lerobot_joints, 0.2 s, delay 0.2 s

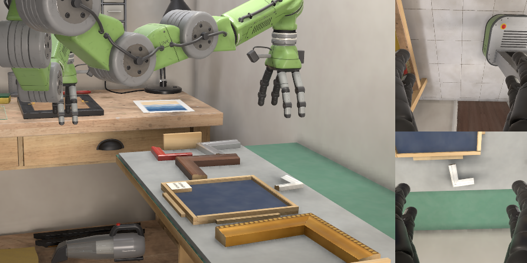R joints -23 51 39 18 126 140 59, 633 32 1077, 0 0 -100, 0 100 0, 126, tips 18 -74 147, 18 74 147, -18 74 147, -18 -74 147. L joints 72 -54 95 77 106 164 124, 171 470 988, 0 0 -100, 0 -100 0, 126, tips 18 74 147, 18 -74 147, -18 -74 147, -18 74 147. Torso joints 744. Base. Camera -56 -1347 1369, 32 92 -23, 95 -32 2
{"right_j1.pos": -22.7, "right_j2.pos": 51.2, "right_j3.pos": 39.5, "right_j4.pos": 18.5, "right_j5.pos": 125.7, "right_j6.pos": 140.4, "right_j7.pos": 58.5, "right_grip.pos": 100, "right_thumb_x.pos": 18.4, "right_thumb_y.pos": -73.8, "right_thumb_z.pos": 146.7, "right_index_x.pos": 18.4, "right_index_y.pos": 73.7, "right_index_z.pos": 146.7, "right_middle_x.pos": -18.4, "right_middle_y.pos": 73.7, "right_middle_z.pos": 146.7, "right_ring_x.pos": -18.4, "right_ring_y.pos": -73.7, "right_ring_z.pos": 146.7, "left_j1.pos": 71.9, "left_j2.pos": -53.5, "left_j3.pos": 94.6, "left_j4.pos": 77.0, "left_j5.pos": 105.8, "left_j6.pos": 163.9, "left_j7.pos": 123.9, "left_grip.pos": 100, "left_thumb_x.pos": 18.4, "left_thumb_y.pos": 74.0, "left_thumb_z.pos": 146.6, "left_index_x.pos": 18.4, "left_index_y.pos": -74.1, "left_index_z.pos": 146.5, "left_middle_x.pos": -18.4, "left_middle_y.pos": -74.1, "left_middle_z.pos": 146.5, "left_ring_x.pos": -18.4, "left_ring_y.pos": 74.1, "left_ring_z.pos": 146.5, "t1.pos": 743.8, "forward.pos": 0.0, "left.pos": 0.0, "turn_left.pos": 0.0}

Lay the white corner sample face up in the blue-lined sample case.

{"right_j1.pos": -22.8, "right_j2.pos": 51.3, "right_j3.pos": 39.4, "right_j4.pos": 18.5, "right_j5.pos": 125.7, "right_j6.pos": 140.4, "right_j7.pos": 58.6, "right_grip.pos": 100, "right_thumb_x.pos": 18.4, "right_thumb_y.pos": -73.8, "right_thumb_z.pos": 146.7, "right_index_x.pos": 18.4, "right_index_y.pos": 73.6, "right_index_z.pos": 146.7, "right_middle_x.pos": -18.4, "right_middle_y.pos": 73.6, "right_middle_z.pos": 146.7, "right_ring_x.pos": -18.4, "right_ring_y.pos": -73.6, "right_ring_z.pos": 146.7, "left_j1.pos": 71.8, "left_j2.pos": -53.3, "left_j3.pos": 94.6, "left_j4.pos": 76.8, "left_j5.pos": 105.8, "left_j6.pos": 163.9, "left_j7.pos": 123.9, "left_grip.pos": 100, "left_thumb_x.pos": 18.4, "left_thumb_y.pos": 74.0, "left_thumb_z.pos": 146.6, "left_index_x.pos": 18.4, "left_index_y.pos": -74.1, "left_index_z.pos": 146.5, "left_middle_x.pos": -18.4, "left_middle_y.pos": -74.1, "left_middle_z.pos": 146.5, "left_ring_x.pos": -18.4, "left_ring_y.pos": 74.1, "left_ring_z.pos": 146.5, "t1.pos": 743.7, "forward.pos": 0.0, "left.pos": 0.0, "turn_left.pos": 0.0}
